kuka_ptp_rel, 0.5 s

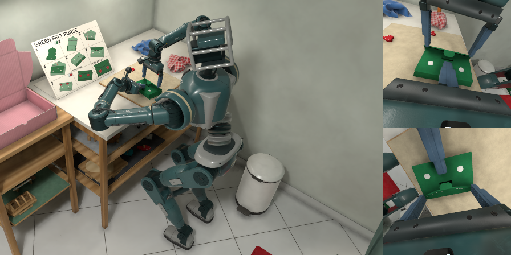R joints 119 30 -113 111 -68 72 -8, 400 -85 69, 2 5 -100, 99 -15 1, 110. L joints 76 42 -87 105 135 -39 114, 410 -25 54, -13 -91 -39, -99 14 -1, 0. Torso joints 243. Base. Camera -572 1257 1154, 34 -69 -64, -82 -55 14

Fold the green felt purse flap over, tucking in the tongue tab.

R: PTP_REL {A1 -0.23, A2 0.11, A3 -0.21, A4 0.20, A5 -0.37, A6 -0.27, A7 0.10}
L: GRIP(0.2)
